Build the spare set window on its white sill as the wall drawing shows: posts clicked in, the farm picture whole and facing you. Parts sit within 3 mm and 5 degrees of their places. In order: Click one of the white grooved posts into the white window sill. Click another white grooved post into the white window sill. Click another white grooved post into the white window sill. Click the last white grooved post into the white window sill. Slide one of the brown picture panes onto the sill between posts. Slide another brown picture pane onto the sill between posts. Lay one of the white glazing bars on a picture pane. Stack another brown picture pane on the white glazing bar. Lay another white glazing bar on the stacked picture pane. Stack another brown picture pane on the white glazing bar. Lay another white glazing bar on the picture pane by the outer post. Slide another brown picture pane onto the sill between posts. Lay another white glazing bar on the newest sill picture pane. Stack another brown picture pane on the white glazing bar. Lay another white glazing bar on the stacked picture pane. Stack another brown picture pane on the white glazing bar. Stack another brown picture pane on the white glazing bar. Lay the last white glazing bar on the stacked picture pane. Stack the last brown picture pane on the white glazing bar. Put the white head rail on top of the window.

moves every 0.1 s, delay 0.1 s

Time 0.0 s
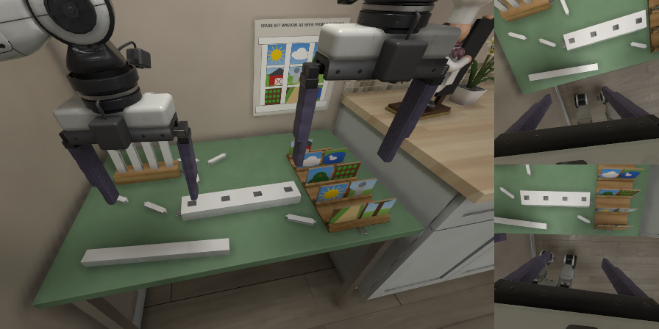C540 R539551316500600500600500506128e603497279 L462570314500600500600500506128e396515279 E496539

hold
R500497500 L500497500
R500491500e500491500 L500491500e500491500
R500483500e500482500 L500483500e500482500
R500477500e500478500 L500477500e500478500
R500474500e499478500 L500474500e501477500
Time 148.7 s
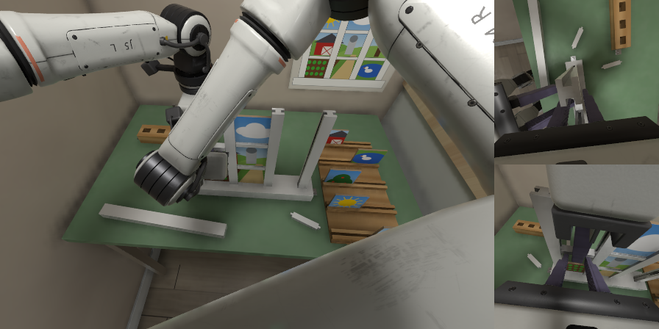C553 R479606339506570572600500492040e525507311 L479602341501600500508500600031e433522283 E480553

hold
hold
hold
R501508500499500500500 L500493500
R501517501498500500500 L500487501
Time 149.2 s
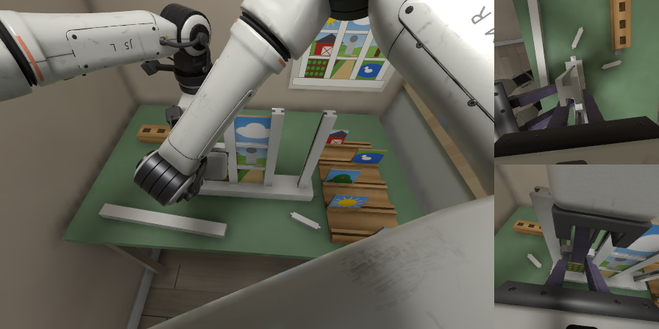C553 R479607339506570571600500492040e525508312 L479601341501600500508500600031e433521283 E480553

R500526501496500500500e500520507 L500485504
R499531500495500501500e505529512 L501486508501500500509
R500527500e504527510 L502485520503499499500
R501519499498500500500 L501483532504499498500
R500510495 L494482537505499498500
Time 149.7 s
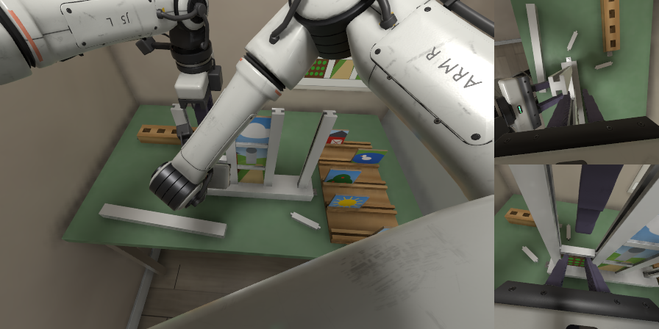C553 R479621339506574567600499492040e525519316 L479592350502600504507496600031e439520283 E480553

R499504490 L485482536506499498500
R499500485 L470486526504499499500
R499496482 L457490513
R498488483499501501500 L450493502499500500500
R498479485498503502490 L449495493498500501500
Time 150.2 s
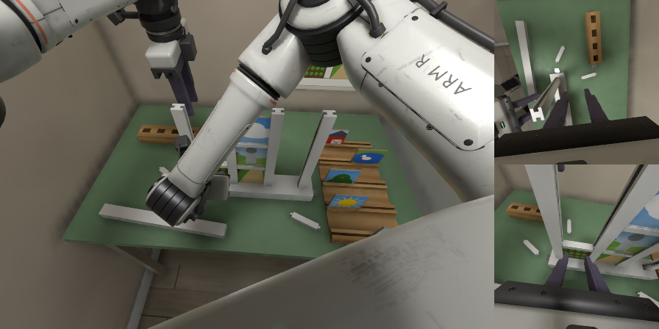C553 R478619331505575566600500492040e523519314 L462585361504600508506492599040e438521283 E480553

R500465487497505502500 L450497486497500502500
R500454488496507502500 L451497481497501502500
R500448490495508503500 L451497478497501501500e459489485
R501446492495508503500 L452498478497500501500
R501446493495508503500 L459498480497500501500
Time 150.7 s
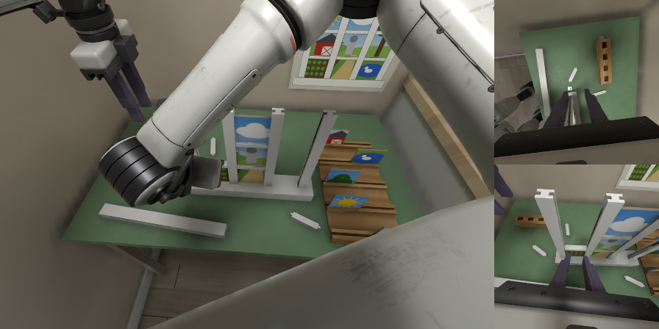C553 R478595325509580559598505479030e532504313 L435583351502600503507497600040e415516276 E480553

R502446495495508503500 L467499483497501501500
R505446502494509503500 L476499488497501501500
R510449511493510504500 L486500493
R517457522493511504500 L494500497
R522466532493511504500
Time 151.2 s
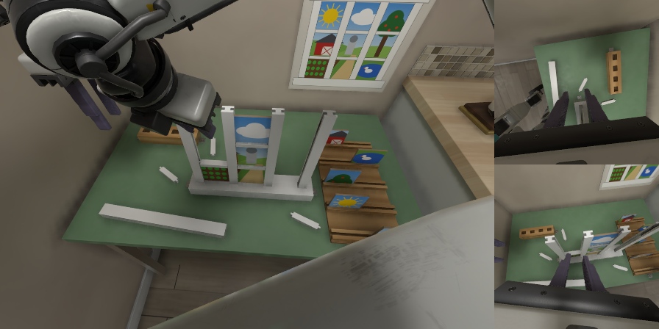C553 R483567328512587547592508462030e547493313 L423583345501600500508500600040e407515272 E480553

R526477539494511504500
R528486544494510504500
R529494546495509504500 L500500500
R529499546495508503500e524509505
R528502546495508503500e519509504
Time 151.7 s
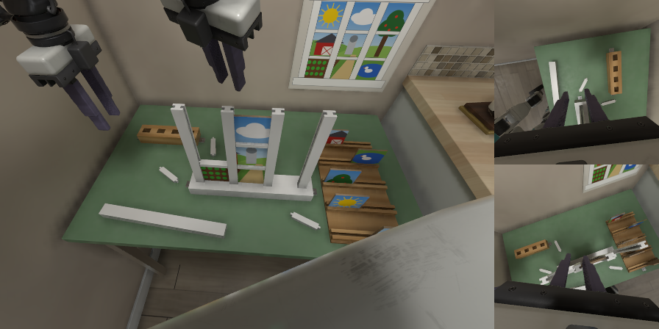C553 R498560352512593534583509445030e564497316 L423583345500600500508500600040e407515272 E480553

R528504546496508503500
R528511546495509503500
R526518544495510504500
R523529538495510504500
R519538531494510504500
